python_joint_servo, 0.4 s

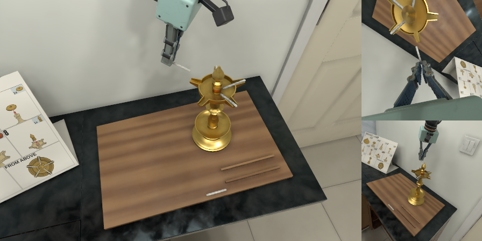R joints 27 39 54 71 -21 71 -38, 632 103 284, 15 24 -96, -85 52 -1, 5. Torso joints 338. Base. Camera 206 119 657, 55 -4 -83, -14 -99 -5
arm.servo_j([0.472, 0.684, 0.940, 1.239, -0.368, 1.235, -0.660])
arm.gripper.move(0.005)
torso.move(0.338)
base.move(0.000, 0.000, 0.000)

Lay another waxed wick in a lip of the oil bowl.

arm.servo_j([0.735, 0.621, 1.060, 1.472, -0.287, 1.085, -0.775])
